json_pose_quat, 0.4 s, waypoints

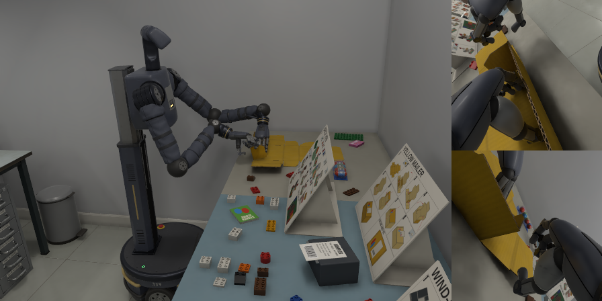R 508 -81 66, 42 -46 -78, 90 17 39, 29, tips 16 16 107, 16 77 108, 6 44 74, -10 40 66, -21 39 60. L 548 77 16, 0 -1 -100, 12 99 -1, 84, tips 16 2 125, 21 -96 125, 5 -98 125, -13 -96 122, -27 -96 107. Base. Camera 550 -1775 726, -9 93 -36, 100 8 -5
{"right": {"position": [0.508, -0.081, 0.066], "rotation": [0.329, 0.642, 0.692, -0.024], "gripper": 0.029, "thumb": [0.016, 0.016, 0.107], "index": [0.016, 0.077, 0.108], "middle": [0.006, 0.044, 0.074], "ring": [-0.010, 0.040, 0.066], "little": [-0.021, 0.039, 0.060]}, "left": {"position": [0.548, 0.077, 0.016], "rotation": [0.001, -0.061, -0.998, 0.006], "gripper": 0.084, "thumb": [0.016, 0.002, 0.125], "index": [0.021, -0.096, 0.125], "middle": [0.005, -0.098, 0.125], "ring": [-0.013, -0.096, 0.122], "little": [-0.027, -0.096, 0.107]}, "base": [0.000, 0.000, 0.000]}

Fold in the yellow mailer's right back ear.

{"right": {"position": [0.517, -0.093, 0.095], "rotation": [0.234, 0.614, 0.752, 0.060], "index": [0.016, 0.078, 0.108], "middle": [0.006, 0.044, 0.073]}, "left": {"position": [0.579, 0.084, 0.025], "rotation": [0.010, -0.058, -0.998, -0.001], "gripper": 0.095, "thumb": [0.014, 0.005, 0.125], "index": [0.021, -0.099, 0.125], "middle": [0.008, -0.113, 0.126], "ring": [-0.013, -0.100, 0.122], "little": [-0.027, -0.100, 0.105]}, "base": [0.000, 0.000, -0.001]}
